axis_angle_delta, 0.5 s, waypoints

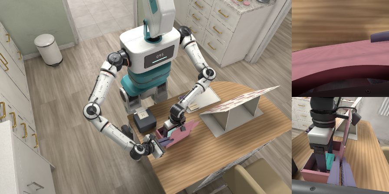R 506 -139 109, -3 87 -49, 100 3 0, 6. L 451 -72 19, 5 0 -100, 0 -100 0, 102. Base. Camera 834 -520 1183, -50 31 -81, 52 85 1

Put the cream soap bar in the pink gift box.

right position: 0.0 0.0 -0.1; rotation: -0.94 0.18 -0.29 0.2; gripper: 0.0
left position: -0.3 0.8 7.0; rotation: 0.03 -0.98 -0.19 2.8
